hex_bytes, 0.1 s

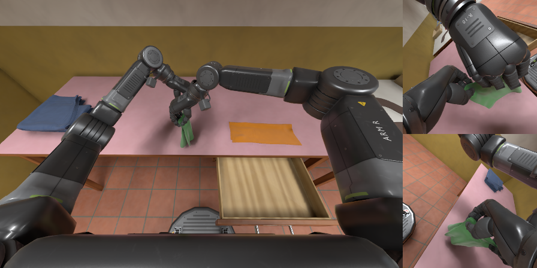R -76 406 362, 1 100 0, -100 1 -1, 0, tips 16 47 121, 19 61 126, 3 57 126, -13 52 122, -27 54 109. L -71 406 465, 0 100 -1, -100 0 1, 0, tips 17 -47 121, 21 -60 127, 3 -51 124, -13 -48 122, -28 -51 109. Base. Head 0 52. Camera 1413, 0 80 60, 100 0 0

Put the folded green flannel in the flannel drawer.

7F5818807800800800FFF8008008008008008008008008008008008008008008007F5818808800800800FF58008008008008008008008008008008008008008008007DE7D0800800800
